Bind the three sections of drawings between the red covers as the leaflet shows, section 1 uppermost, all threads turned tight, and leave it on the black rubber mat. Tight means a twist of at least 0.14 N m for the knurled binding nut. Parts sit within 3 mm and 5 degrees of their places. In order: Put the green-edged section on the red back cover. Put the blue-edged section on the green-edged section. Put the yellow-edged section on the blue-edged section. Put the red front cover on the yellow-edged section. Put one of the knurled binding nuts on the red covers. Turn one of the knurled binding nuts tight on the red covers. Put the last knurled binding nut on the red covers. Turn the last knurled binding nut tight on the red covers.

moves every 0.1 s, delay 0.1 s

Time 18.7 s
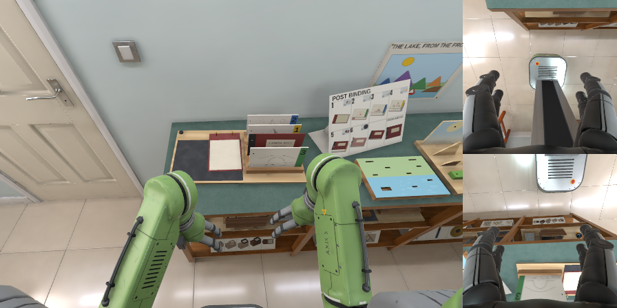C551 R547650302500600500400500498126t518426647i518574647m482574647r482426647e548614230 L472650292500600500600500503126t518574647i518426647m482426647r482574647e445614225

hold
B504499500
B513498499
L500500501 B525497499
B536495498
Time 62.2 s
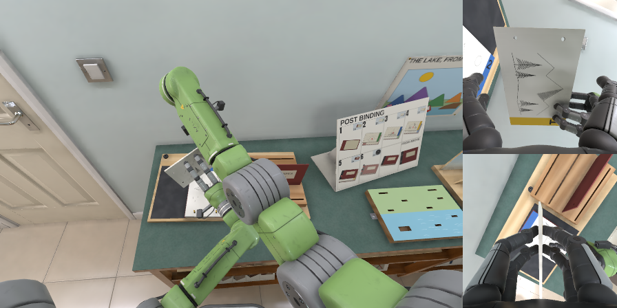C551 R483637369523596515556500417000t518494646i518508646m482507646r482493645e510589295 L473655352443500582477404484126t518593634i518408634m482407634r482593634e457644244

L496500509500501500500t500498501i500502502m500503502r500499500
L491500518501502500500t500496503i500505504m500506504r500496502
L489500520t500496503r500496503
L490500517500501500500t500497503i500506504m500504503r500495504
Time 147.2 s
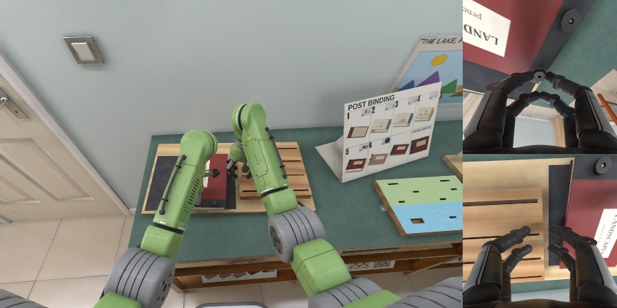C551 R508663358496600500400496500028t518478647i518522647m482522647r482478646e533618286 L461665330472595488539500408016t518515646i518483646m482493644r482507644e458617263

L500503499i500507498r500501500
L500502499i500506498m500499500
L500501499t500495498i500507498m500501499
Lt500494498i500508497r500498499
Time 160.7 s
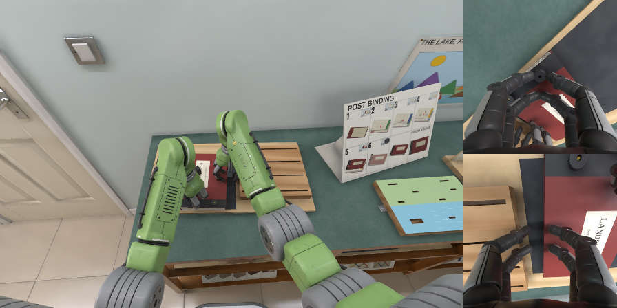C551 R497669358496600500400496500028t518478647i518522647m482522647r482478646e528619287 L468668334505600505434500575016t519516646i518484646m482495643r482507643e453621257

L503499492500554500500t500490496
L501500491500554500500i500515494m500505498r500495498
L500500491500555500500t500488495i500517493m500507497r500493497
Ri500502500 L498499492500554500500i500518493r500492497e500496500
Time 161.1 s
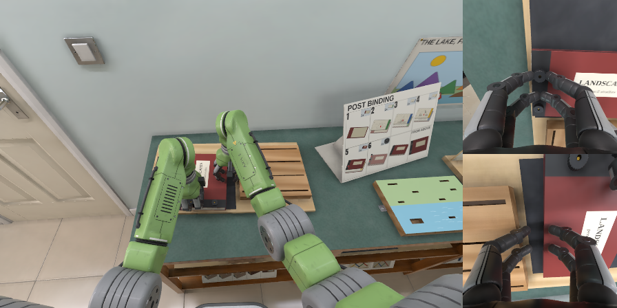C551 R497669358496600500400496500028t518478647i518521647m482522647r482478646e528619287 L469668331507600499511500599016t519516646i518484646m482495643r482507643e453617256

L497499492500554500500m500507497e500500501
L495500493500555500500r500493497e500501501
L494500494500555500500e500499501
L493499496500555500500i500516493m500506497r500494497e500498501
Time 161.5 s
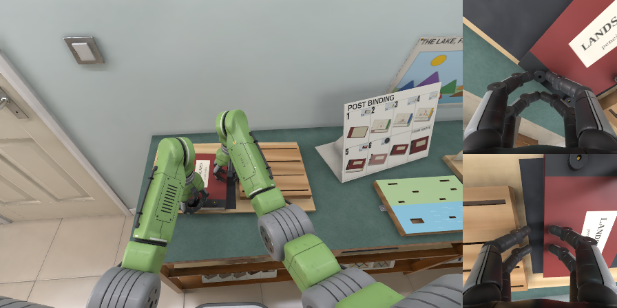C551 R497669358496600500400496500029t518478647i518522646m482522647r482478646e528619287 L468668328505600495581500559015t519516646i518484646m482495643r482507643e453616256

Ri500501501 L493499497500554501500e500499501
Re500501501 L493500498500551501500t499489496i500515494m500505498r500495498e500498501
L494500500500545500500e500499501
L495499500500535500500
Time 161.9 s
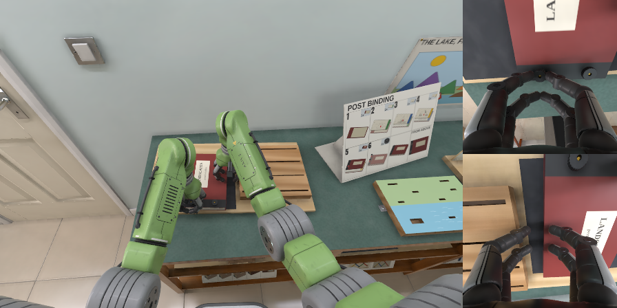C551 R497669358496600500400496500028t518478647i518522647m482522647r482478646e528619287 L464668327499600493599500484016t519515646i518484646m482495643r482507643e453616256

Rm500503501 L497499500500524500500
L498500500500514500500t500490496
L499499500500506500500i500514494m500504498r500496498
Li500514495
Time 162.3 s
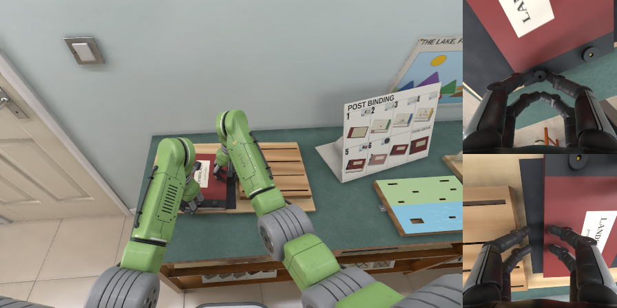C551 R497669358496600500400496500029t518478647i518522647m482522647r482478646e528619287 L463668327497600494588500453016t518516646i518484646m482495643r482507643e453614256

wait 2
Lt500495498i500507497m500502499r500498499
Lt500501500i500501500m500500501r500499500
L500499499500499500500i500499500m500499500r500501500
L501498499500495500500t500501500i500499500m500498500r500502500
L502496498500486500500t500502500i500498500r500502500
L504494498500476500500t500502500i500497500m500497500r500503500
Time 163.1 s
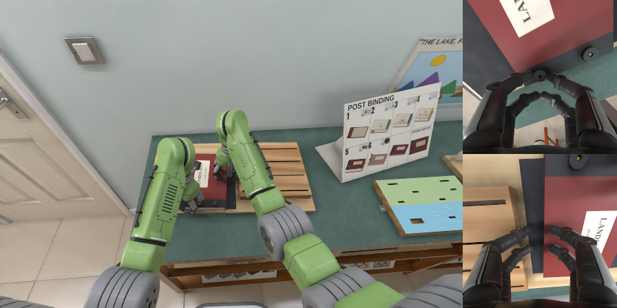C551 R497669358496600500400496500029t518478647i518522647m482522647r482478646e528619288 L463668327497600494590500456019t518518647i518482647m482493643r482509643e453614256

L506494499500461500500t500504500i500495500m500490502r500508502
L508495499500448500500i500497500m500488503r500510503
L508497501500443500500m500490503
L509499503500442500500m500494502r500506502
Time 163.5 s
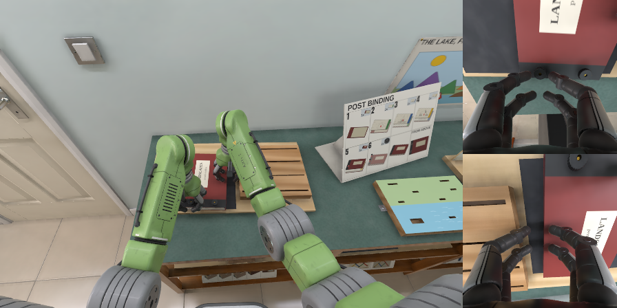C551 R497669358496600500400496500028t518478647i518522647m482522647r482478646e528619288 L465665327501600493599500511027t518521647i518478647m482485645r482516645e453617256

Rm500503501 L507500504500441500500m500496501
L506499505500441500500m500498500r500502500
Ri500501500 L504499506500441500500e501510504
L503500507500442500500
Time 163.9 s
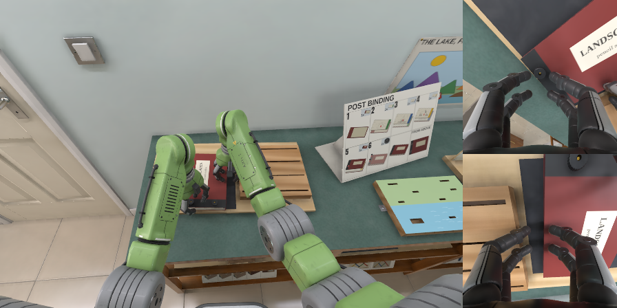C551 R497669358496600500400496500029t518478647i518522647m482522647r482478646e528619288 L469665329506600496553500585028t518522647i518478647m482479647r482521647e453623258

L501500508500442500500
L499499508500442500500
L497499507500442500500e500508503
Re500500501 L496500506500441500500e500506503
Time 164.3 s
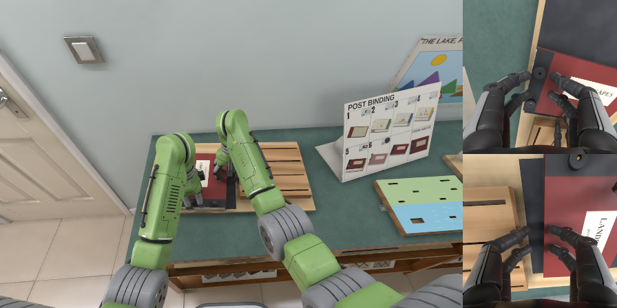C551 R497669358496600500400496500029t518478647i518522646m482522646r482478646e528619287 L469665333507600502468500595028t518522647i518478647m482478647r482522646e453627260

Re500499501 L494500505500441500500e500506503
Re500498501 L493499504500442500500e500505503
L492500502500442500500e500501500
L492500500500441500500e500499500
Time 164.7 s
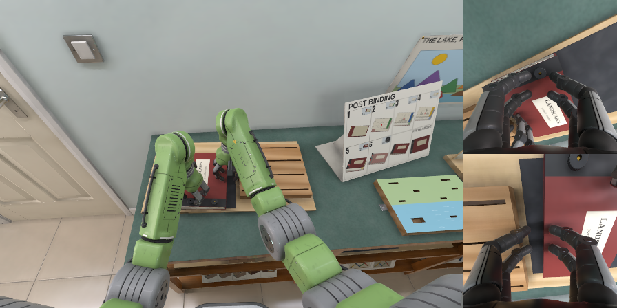C551 R497668358496600500400496500029t518478647i518522646m482522646r482478646e528617287 L466664335503600506406500534028t518522647i518478647m482478647r482522646e454629261

Ri500500501 L493499498500441500500e500498500
L493499496500441501500e500497500
Re500500500 L493500495500442501500e500493498
L494500493500442500500
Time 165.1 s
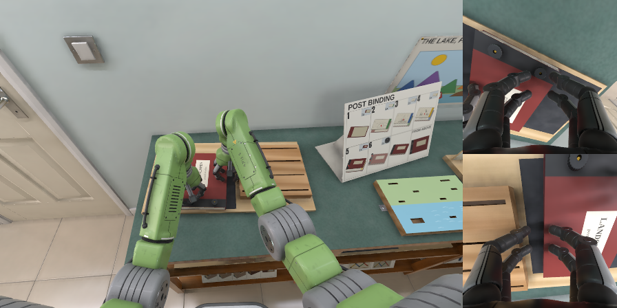C551 R497669358496600500400496500028t518478647i518522647m482522647r482478646e528618287 L463664335496600506415500448028t518522647i518478647m482478647r482522646e454629260

L496500492500442500500
Rm500503501 L498500492500441500500
L500500491500441500500
L501500491501443500500
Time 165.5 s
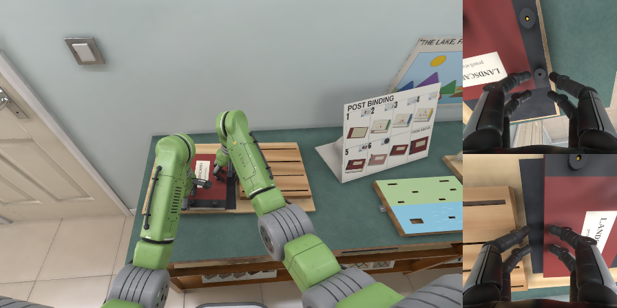C551 R497669358496600500400496500028t518478647i518522647m482522647r482478646e528618287 L461666332493600500488499401028t518522647i518478647m482478647r482522646e454630260

L503503492500450500500
L503506494500459500500
L503505496500470500500
L502504497500481500500
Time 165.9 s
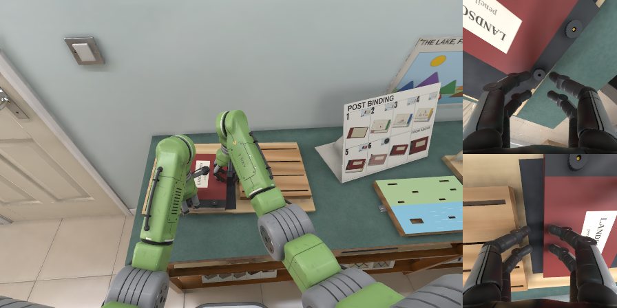C551 R497669358496600500400496500028t518478647i518522647m482522647r482478646e528618287 L462667329495600496560500420028t518522647i518478647m482478647r482522646e453629259

L501502499500491500500
hold
hold
hold
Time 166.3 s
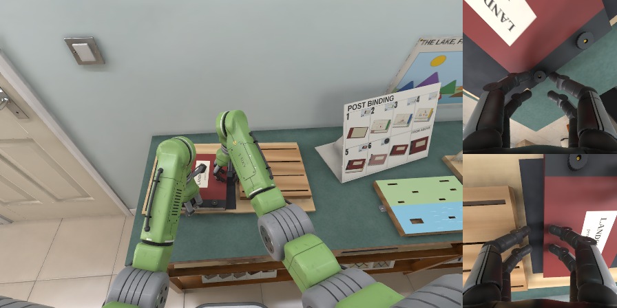C551 R497669358496600500400496500028t518478647i518522647m482522647r482478646e528618287 L462668328495600495573500431028t518522647i518478647m482478647r482522646e453630259

Lt500495500i500506500m500505500r500495500
Ri500501500
L500499499t500495500i500506500m500505500r500495500
Lt500499500i500502500m500501500r500499500
L500500499t500489496i500517493m500515494r500485494
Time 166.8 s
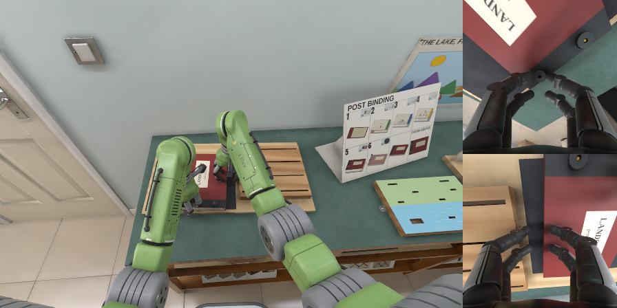C551 R497669358496600500400496500028t518478647i518522646m482522647r482478646e528618287 L462668328495600495573500431019t518517647i518482647m482483647r482517646e453630259

Lt500479490i500531484m500529485r500472486
L500499500500506500500t500476487i500535479m500531482r500470482
L499499501500516500500t500479490i500531483m500518490r500482490
L498499503500530500500t500480491i500530485m500517491r500483491
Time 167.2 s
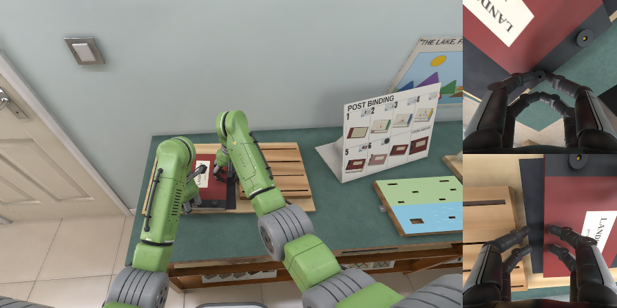C551 R497669358496600500400496500028t518478647i518522646m482522646r482478646e528619287 L462668328495600495568500426014t518515646i518484646m482495642r482505641e453629259

L497499505500544500500t500481491i500529486m500516492r500484492
L498499506500552500500t500482492i500528487m500515493r500485493
L499499507500554500500i500526488m500514494r500486494
L501499507500554500500t500483493m500513494r500487494
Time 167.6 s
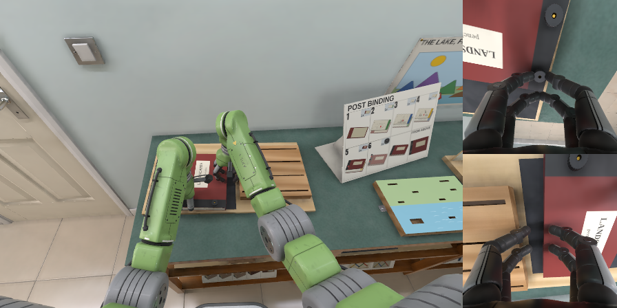C551 R497669358496600500400496500028t518478647i518522646m482522646r482478646e528619287 L461668331493600499507499400015t518515646i518484646m482495642r482506642e453628259

L503499507501554500500t500484493i500524489m500512494r500488494
L504499506500554500500t500485494i500522491m500510495r500490495
L505499505500554500500t500486495i500520492m500508496r500492496
L506499504500554499500t500487495i500519492m500507497r500493497
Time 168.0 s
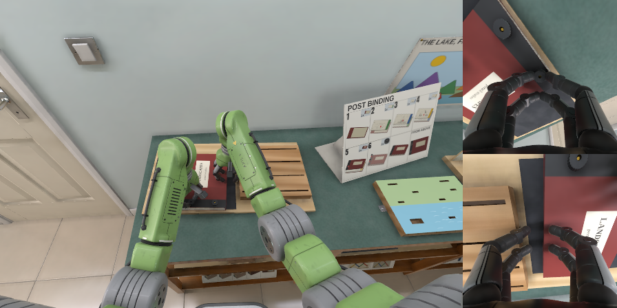C551 R497669358496600500400496500028t518478647i518522646m482522646r482478646e528619287 L462668334494600504431499428015t518515646i518484646m482495643r482506643e453627258

L507499503500554500500t500488495i500518493m500506497r500494497
L508500501500554500500t500489496i500516494m500504498r500496498
L509500500500554500500t500490497i500515495m500503499r500497499
Ri500500501 L508500498500554500500t500491497i500514495m500502499r500498499
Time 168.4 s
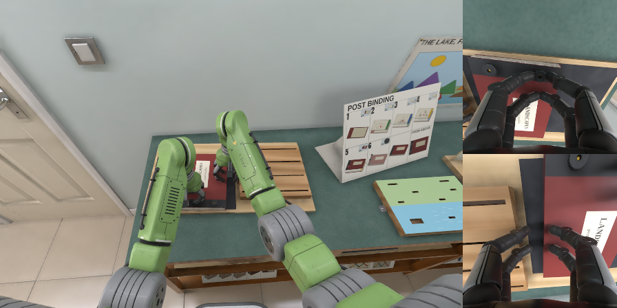C551 R497669358496600500400496500028t518478647i518522646m482522646r482478646e528619287 L465668336500600507400500502015t519516647i518484647m482494643r482506643e453625258

L508500496500554500500i500513495
Rm500502502 L507500495500554500500t500492497i500511496m500501500r500499500
L506500494500554500500t500493497i500509496m500499500r500501500
Ri500501501 L504500493500554500500i500509497
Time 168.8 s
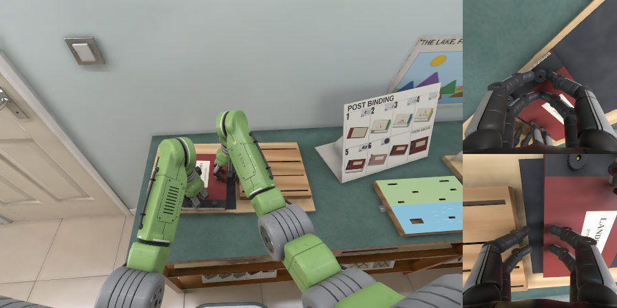C551 R497669358496600500400496500028t518478647i518522647m482522647r482478646e528618287 L468668334505600505434500575016t519516647i518484647m482493644r482507644e453622257

L503500492500554500500t499494498i501508498m500498501r500502501
Ri500501500 L502500491500554500500t499492497i501511496m500501499r500498499
Rm500503501 L500500491499554500500t500490496i501515494m500505498r500495498
L498500492499555500500t500490496i501514495m500504498e500495501
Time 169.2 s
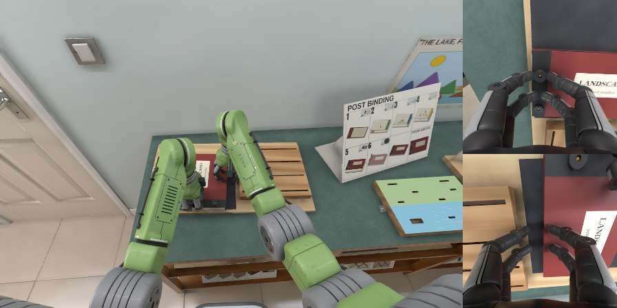C551 R497669358496600500400496500028t518478647i518522647m482522647r482478646e528619287 L469668331507600500510500599016t518516647i518484647m482493643r482508643e453618256

Rm500503500 L497500492500554500500i501513495r500497499e500500501
L496499493500554500500i501513495m500503499e500500500
Re500501501 L494500494500554500500e500497501
Rm500502501 L493500496500554500500e500499501
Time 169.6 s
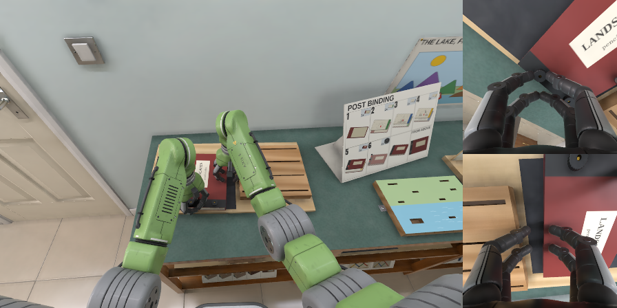C551 R497669358496600500400496500028t518478647i518522647m482522647r482478646e528619287 L468668328504600495580500560016t519516647i518484647m482494643r482507643e453616256

L493500497500555500500i501514495r500496499e500501502
L493500498499551500500e500498501
L494500500499545500500e500497501
L495500500500536500500e500500501
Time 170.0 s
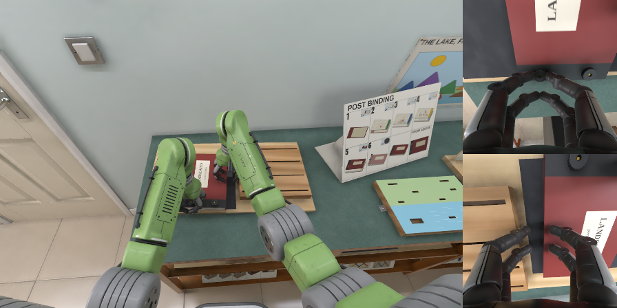C551 R497670358496600500400496500028t518478647i518522647m482522647r482478646e528619287 L464669327499600493598500478016t519516646i518484647m482493643r482506644e453616256

L497500500500525500500t500491497i501513496m500502499r500498499
L498500500500514500500i501512496r500499499
Lt500492497i501512496
L500500499500501500500i501512496m500501499r500499499
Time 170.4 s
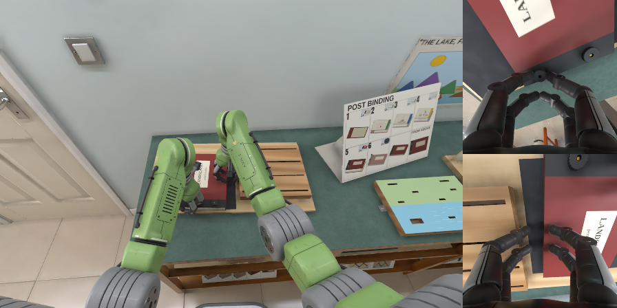C551 R497669358496600500400496500028t518478647i518522647m482522647r482478646e528619287 L463668327497600494589500455016t519516647i518484647m482493643r482507643e453615256

Li501511496m500501500r500499500
Li501512496
Lt500496499i501506498r500499500
L500500500500501500500t499500500i500501500m500500499r500500499
L500499500500500500500t500501500i500499500m500499500r500501500
Rm500501501 L501499499500497500500t500501500i500498500m500498500r500502500
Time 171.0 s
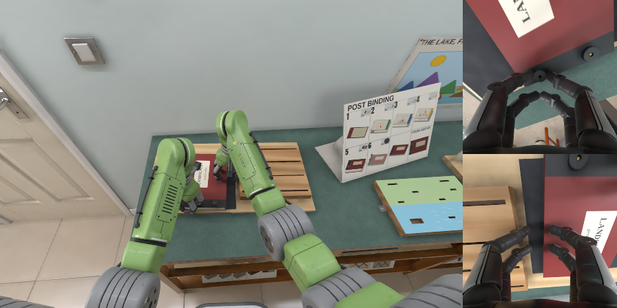C551 R497669358496600500400496500028t518478647i518522647m482522647r482478646e528619287 L463668327497600494589500454018t519517647i518483647m482493643r482507643e453615256

L502497499500491500500t500502500i500498500m500497500r500503500
L503495498500482500500t500503500i500497500m500497500r500503500
L505494499500468500500t500505500i500496500m500491502r500509502
L507494499500454500500t500503499m500490502r500510502
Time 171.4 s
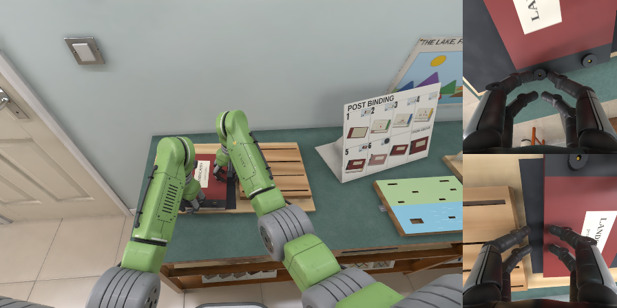C551 R497669358496600500400496500028t518478647i518522647m482522647r482478646e528619287 L464667327499600493597500474024t519520647i518480647m482490644r482511644e453615256

L508495500500445500500m500491502r500509502
L508498502500442500500
L508500504500442500500i500500499m500497501r500503501
Ri500501500 L507500505500441500500m500498501r500502501
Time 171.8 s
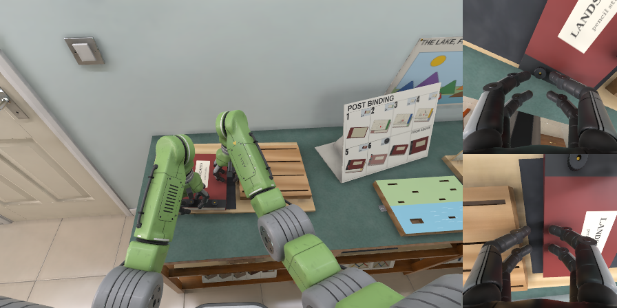C551 R497669358496600500400496500028t518478647i518522647m482522647r482478646e528619287 L467666328504600494584500554028t519522646i518477647m482480646r482520646e453620257

L505499506500441500500e501511505
Re500501501 L503499507500442500500e501509504
L502500507500442500500
L500499508500441500500
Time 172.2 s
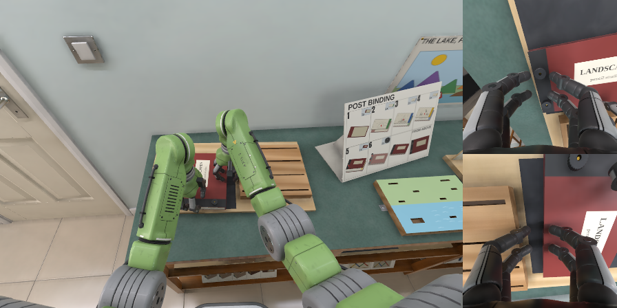C551 R497668358496600500400496500029t518478647i518522646m482522647r482478646e528618287 L469664331507600499511500599028t519522646i518478646m482479647r482522647e453624258

Rm500501500 L498499508500441500500e501507503
L497500507500442500500
L495500505500442500500
L493500504500441500500
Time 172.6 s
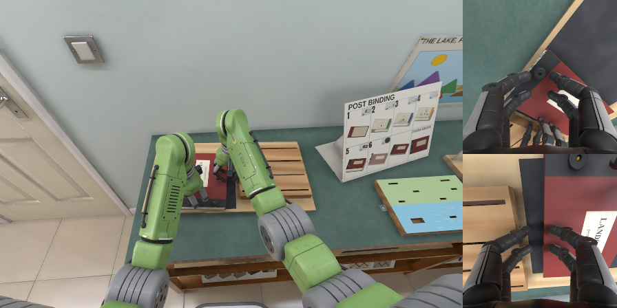C551 R497668358496600500400496500029t518478647i518522646m482522646r482478646e528618287 L468665335504600506422500563028t519522646i518478646m482479647r482522647e454629260

L493500502500441500500e500504502
Rm500501501 L492499501500441500500e500499502
Ri500500501 L492499499500442500500e500498501
Re500501500 L492500497500442500500e500495499
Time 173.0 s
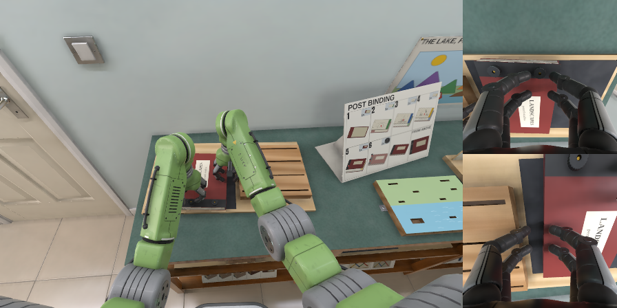C551 R497669358496600500400496500029t518478647i518522646m482522646r482478646e528618287 L464665336499600507401500489028t519522646i518478646m482479647r482522647e454631260

L493500495500442500500
L494500494500441500500
L496499493500441500500
L497499492500442500500
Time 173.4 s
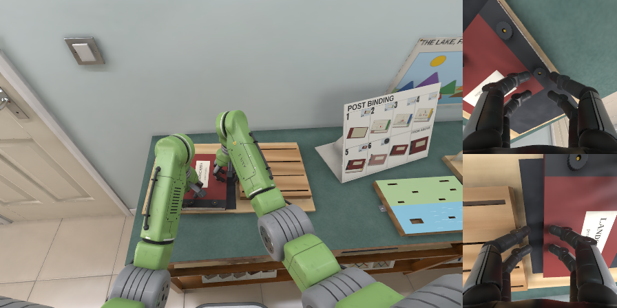C551 R497669358496600500400496500028t518478647i518522647m482522647r482478646e528619287 L461666334494600503446500416028t519522646i518478646m482479647r482522647e453631260

L499500491500442501500
L501501491500442500500
L502502492500447500500
L502504493500454500500
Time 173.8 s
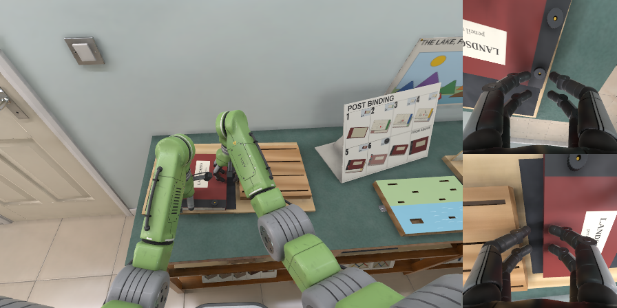C551 R497669358496600500400496500028t518478647i518522647m482522647r482478646e528619287 L461666330494600498531500405028t519522646i518478646m482479647r482522647e453630260

L503506495500464500500
L503505497500475500500
L502503498500486500500
hold
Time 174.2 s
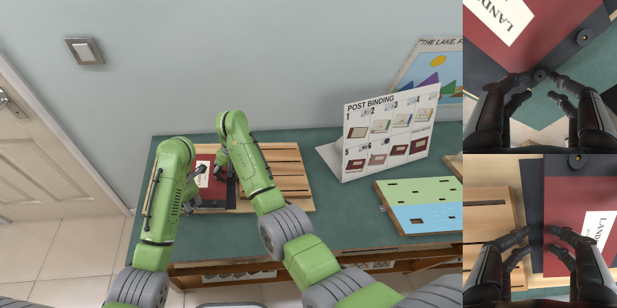C551 R497669358496600500400496500028t518478647i518522647m482522647r482478646e528619287 L462668328495600495572500430028t519522646i518478646m482479647r482522647e453630259

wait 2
Ri500501501 Lt500496500i500504500m500505500r500495500
hold
Lt500496500i500504500m500505500r500495500
Lt500496500i500504500m500504500r500496500
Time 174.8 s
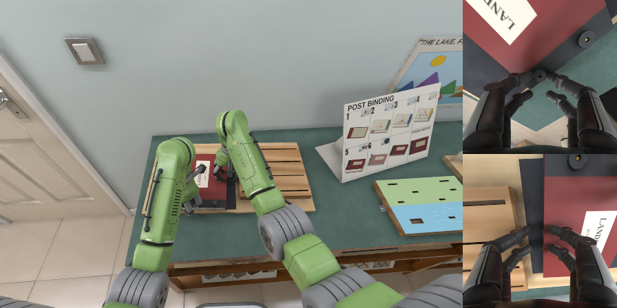C551 R497669358496600500400496500028t518478647i518522647m482522647r482478646e528619287 L462669328495600495573500432023t519519646i518480646m482482647r482519647e453630259

Lt500496500i500504500r500497500
Lt500496498i500507497m500508497r500492497
Lt500484493i500524489m500524488r500476488
Ri500501500 Lt500474486i500537478m500535478r500465478
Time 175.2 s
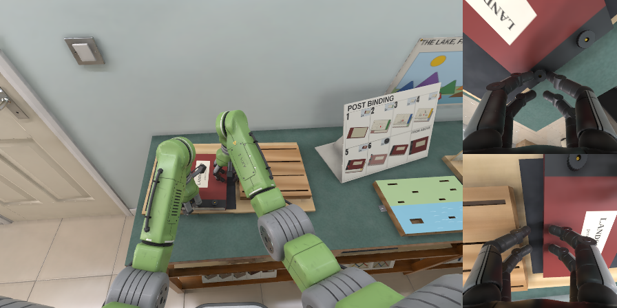C551 R497669358496600500400496500028t518478647i518522647m482522647r482478646e528619288 L462669328495600495573500431017t519517646i518483646m482489645r482511645e453630259

L501499500500506500500t500476488i500534481m500526484r500474484
L500498502500516500500t500478490i500530485m500521489r500479489
L499498504500530500500t500478490i500531484m500522488r500478488
Rm500502501 L499499506501544500500t500479490i500530485m500521488r500479488
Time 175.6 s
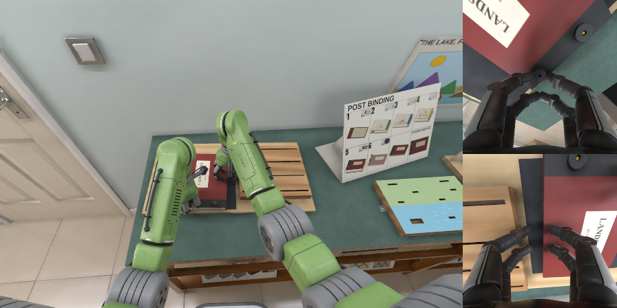C551 R497669358496600500400496500028t518478647i518522646m482522646r482478646e529619288 L461669328494600495560499420014t519515646i518485645m482495643r482505643e454629259

Ri500502501 L500499507501552500500t500481491i500528486m500519489r500481489
L501499508500555500500t500482492i500526488m500517491r500483491
L502499508500555500500t500483493i500524489m500515492r500485492
L504499507500555499500t500484493
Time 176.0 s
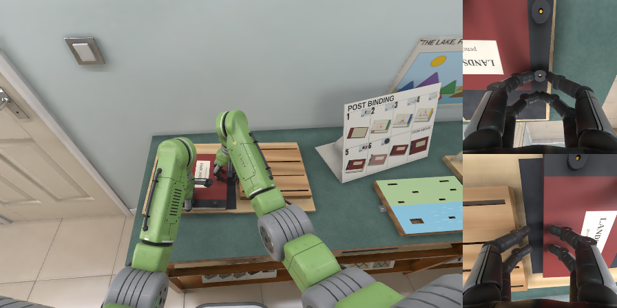C551 R497669358496600500400496500028t518478647i518521646m482522646r482478646e529619287 L461669332493600501487500401015t519515646i518484646m482495643r482505643e454628259

L506499506500555499500t500485493i500522490m500514493r500486493
L507499505500555500500t500486494i500521491m500512494r500487494
L508499504500555500500r500488494
L508499502500555500500i500520491m500511494
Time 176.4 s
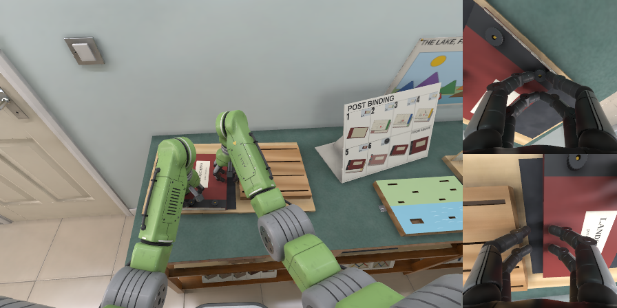C551 R497669358496600500400496500028t518478647i518522646m482522646r482478646e528619287 L463669335496600506418500442015t518516646i518484646m482495643r482506643e453627258

Rm500502501 L508499501500555500500t500487495i500519492m500511495r500489495
Ri500502501 L509500499500555500500m500510495
Rm500502501 L508499498500554500500r500490495
Ri500502501 L508499497500554500500t500488495i500518493
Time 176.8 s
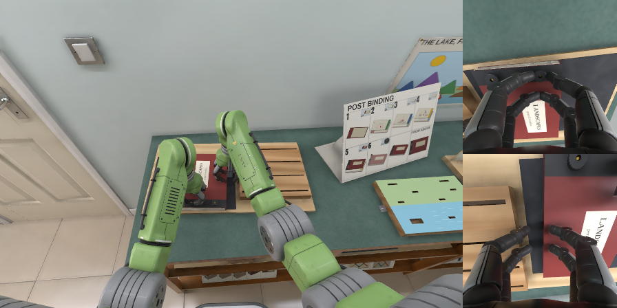C551 R497669358496600500400496500028t518478647i518522647m482522647r482478646e528619287 L466669336501600507402500522015t519516646i518484646m482494643r482506643e453624257

L507500495500554500500i500517493m500509496r500491496
L506499494500554500500t500489495i500516494m500508496r500492496
L504499493500554500500
L503500492500554500500t500489496i500516494
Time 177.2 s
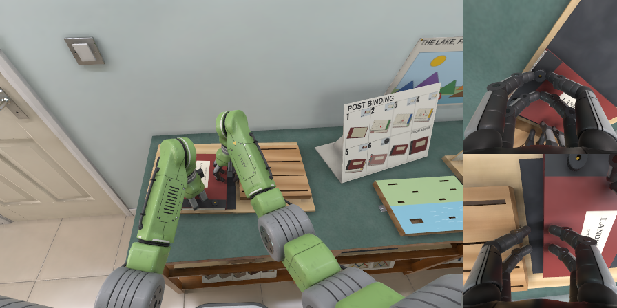C551 R497669358496600500400496500028t518478647i518522647m482522647r482478646e528619287 L469669334506600504450500587016t519516646i518484646m482494643r482506643e453621257

L501500491500554500500
L500499491500554500500
L498500492499554500500t499490496i500514494m500507497r500494497e500494501
Re500502500 L497500493499555500500t499491496i500513495m500505497r500495497e500497502
